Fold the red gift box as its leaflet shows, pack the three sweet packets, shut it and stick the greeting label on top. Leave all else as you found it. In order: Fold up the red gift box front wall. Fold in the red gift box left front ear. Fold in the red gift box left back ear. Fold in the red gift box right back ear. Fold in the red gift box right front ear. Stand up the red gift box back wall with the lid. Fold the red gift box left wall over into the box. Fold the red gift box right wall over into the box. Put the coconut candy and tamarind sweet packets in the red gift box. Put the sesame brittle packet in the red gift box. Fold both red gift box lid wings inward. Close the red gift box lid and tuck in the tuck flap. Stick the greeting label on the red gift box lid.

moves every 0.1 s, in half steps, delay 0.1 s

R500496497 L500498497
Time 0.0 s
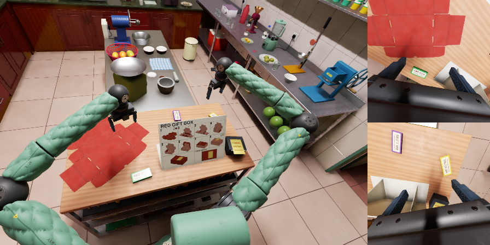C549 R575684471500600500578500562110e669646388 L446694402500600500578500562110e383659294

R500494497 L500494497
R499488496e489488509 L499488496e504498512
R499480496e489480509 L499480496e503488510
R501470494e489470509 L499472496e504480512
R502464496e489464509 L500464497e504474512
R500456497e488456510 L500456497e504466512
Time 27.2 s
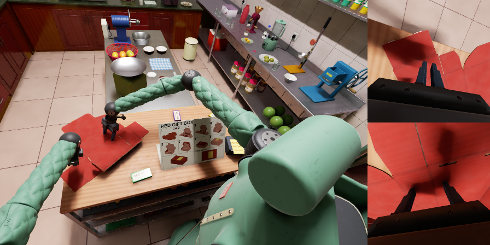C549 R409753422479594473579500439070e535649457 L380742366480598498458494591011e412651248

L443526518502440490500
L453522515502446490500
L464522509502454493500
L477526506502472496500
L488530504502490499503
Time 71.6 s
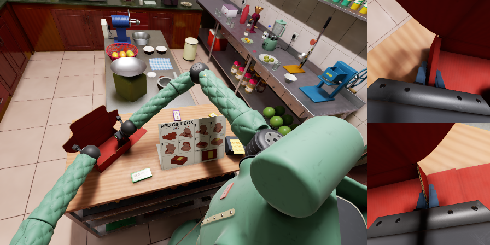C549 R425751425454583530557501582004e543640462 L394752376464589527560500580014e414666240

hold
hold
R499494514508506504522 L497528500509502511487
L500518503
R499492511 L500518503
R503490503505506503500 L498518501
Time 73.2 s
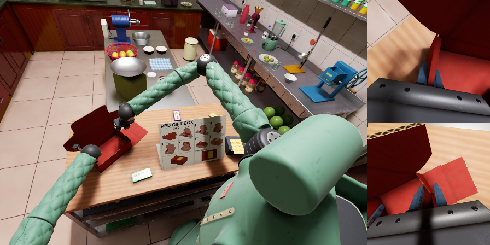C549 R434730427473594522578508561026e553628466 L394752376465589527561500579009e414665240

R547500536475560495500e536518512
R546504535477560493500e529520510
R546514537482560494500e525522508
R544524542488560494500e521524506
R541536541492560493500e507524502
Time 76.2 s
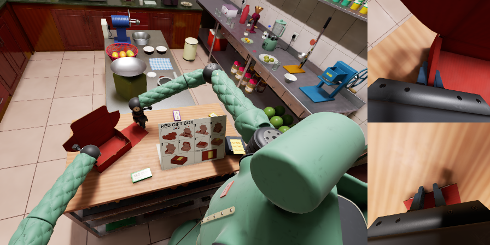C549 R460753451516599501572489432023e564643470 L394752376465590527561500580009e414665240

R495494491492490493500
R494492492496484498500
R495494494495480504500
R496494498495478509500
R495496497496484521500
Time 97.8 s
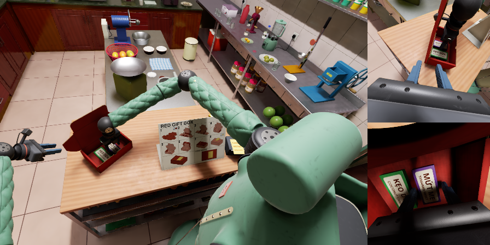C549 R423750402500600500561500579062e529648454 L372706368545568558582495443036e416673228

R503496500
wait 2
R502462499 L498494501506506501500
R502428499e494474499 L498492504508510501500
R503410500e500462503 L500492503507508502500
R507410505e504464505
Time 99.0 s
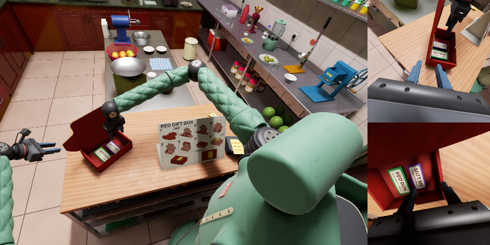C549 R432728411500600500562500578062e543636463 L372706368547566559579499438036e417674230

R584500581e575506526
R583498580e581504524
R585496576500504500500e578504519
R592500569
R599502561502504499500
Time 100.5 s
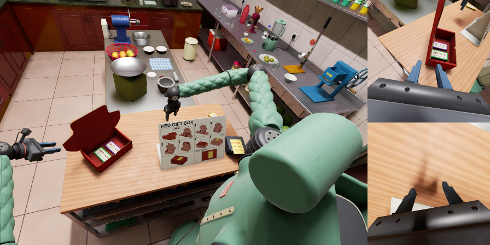C549 R512732459499600500568500573066e633637472 L372705369547566559579499438036e416674230

R609506530500502500500
R611508529502504499500
R611506526
R611506529499504498500
R611506529
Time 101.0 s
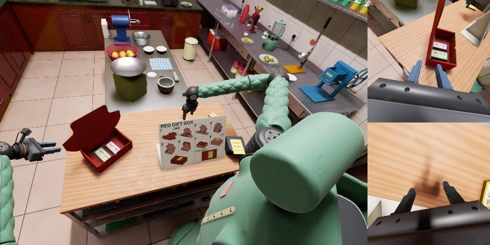C549 R542735468500600500570500571070e662638461 L372705369547566559579499438036e416674230

R611506529500502500503
R612506530502502499500e571504448
R611506529502504499503
R608506528
R612508530500504500500
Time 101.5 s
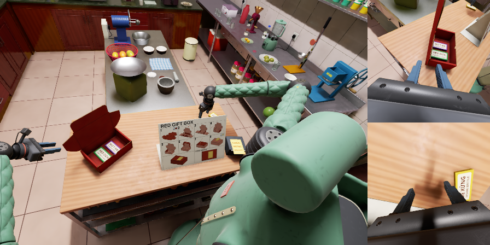C549 R572737477500600500572500569075e686638445 L372705369547566559579499438036e417674230

R601506526e547498454
R586504520e538500461
R563502514502502499500e524498475
R538500508e505498493
R517498505e495504504
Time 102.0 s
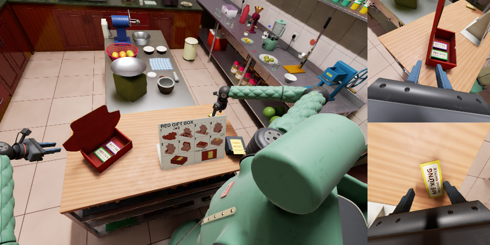C549 R597740485500600500574500568075e701637431 L372705369547566559579499438036e416674230

R506498501500500500500e492502509 Le501500517
hold
hold
hold
hold
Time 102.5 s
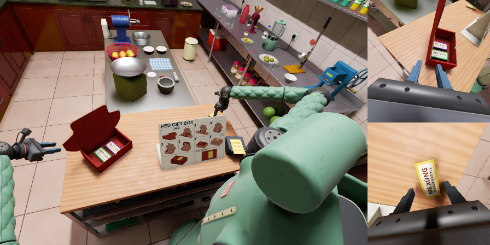C549 R599740486500600500574500567075e702637430 L372705369547566559579499438036e417674231

R501496494
L502496493
R499494496
hold
R500496497 L500498497
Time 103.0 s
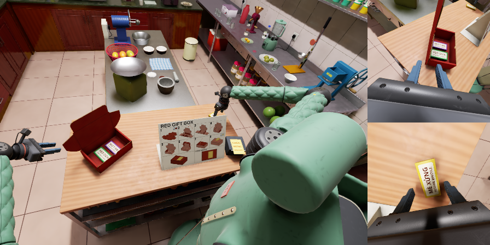C549 R599740485500600500574500567075e702637430 L372705368547566559579499438036e417674230

hold
R500502497e490516510
R502510499
R503520500
R503532500 L500492497500500500500
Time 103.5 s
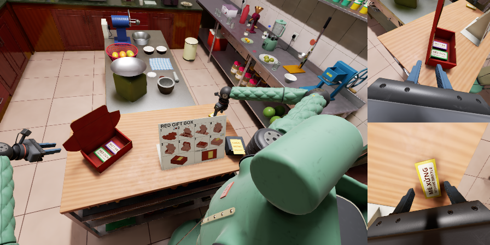C549 R599742485500600500574500567075e703639430 L372705368547566559579499438036e416675230

R504542499500500500497
R504540499500500500496
R502532499e481510521
R500524497501500502497e485508517
R500514497e485504517 Le501506517
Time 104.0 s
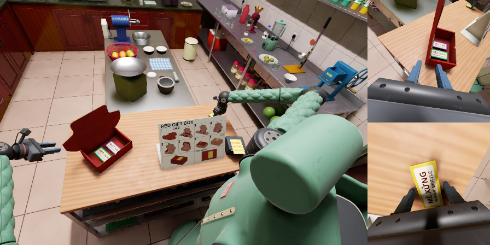C549 R599752486500600500574500568068e699639433 L372705368547566559579499438036e416675230

R502504496500500500497
hold
R503498497500500500497
hold
R500496497500500500497
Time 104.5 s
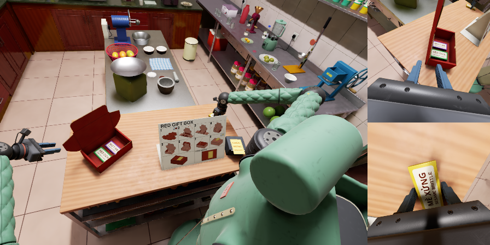C549 R599754486500600500574500568062e699639434 L372705368547566559579499438036e416676230

hold
R500496497502500499497
hold
R502496499500500500497
hold
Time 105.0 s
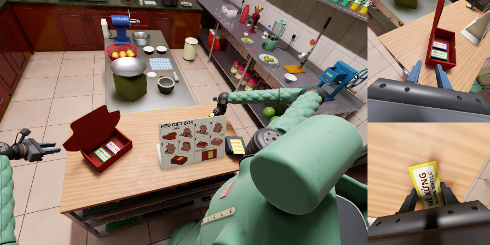C549 R599754486500600500574500568056e699639434 L372705368547566559579499438036e416676230

hold
R500490497500500500496
R500478497500500500508
R499460496
R493438495e503504495
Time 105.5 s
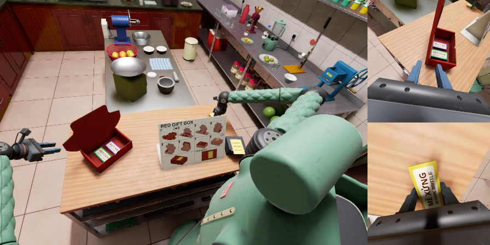C549 R599752486500600500574500568056e699639433 L372705368547566559579499438036e416676230

R471430490
R440446480
R410464472500498500500
R392478469500496500500e430510570
R391486467500496500500
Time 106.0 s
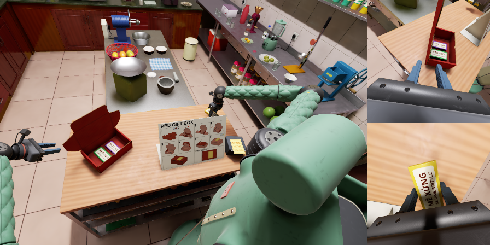C549 R584738481500600500573500568056e696638436 L372705368547566559579499438036e417675230

R394486468
R395484466500498500500
R394486465500496500500
R391486465
R393486466501498502500
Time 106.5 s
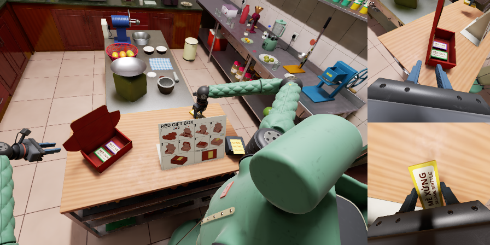C549 R555736472501600500571500570056e676639453 L372705368547566559579499438036e416675230

R390486466501496502500
R390486466
R393484466498498501500
R393484466498496501500e375496550
R393486466
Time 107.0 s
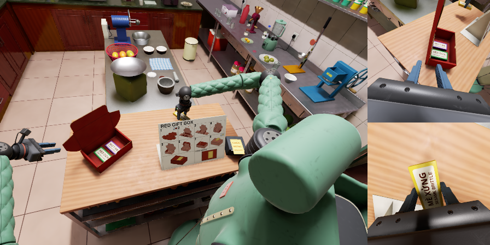C549 R525733463500600500569500572056e649639467 L372705368547566559579499438036e416675230

R390484466501498502500
R391486465500498500500
R393486466500496500500
R393486466e370496518
R393484466501498502500e371490512
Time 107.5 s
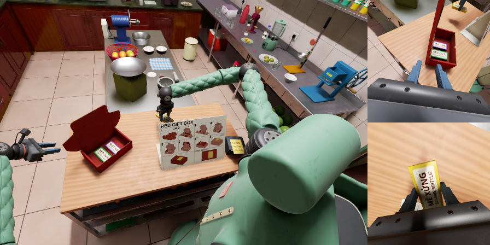C549 R495731453500600500567500574056e618638474 L372705368547566559579499438036e416675230

R391484465501496502500
R394486462
R395486454500498500500
R403488447500498500500e377502489
R407488436501496502500e381500483
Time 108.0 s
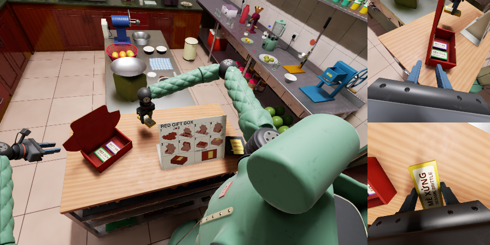C549 R466728442501600500566500575056e586636475 L372705368547566559579499438036e416675229

R409486427e379502477
R416488419501496502500e383504474
R423490415e389506471
R424490412498498501500e389508464
R427492413498498501500
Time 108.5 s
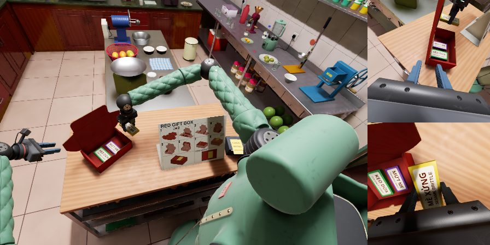C549 R443726421500600500563500577056e559635469 L372705368547566559579499438036e416675229

R432492416500496500500
R439492421
R449490441e424504464
R466492458
R483494475
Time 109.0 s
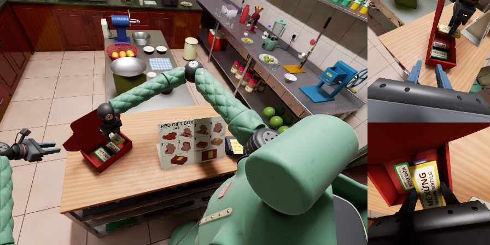C549 R426725402500600500562500579056e537636459 L372705368547566559579499438036e416675229

hold
hold
hold
R502496499500498500500
L502498499
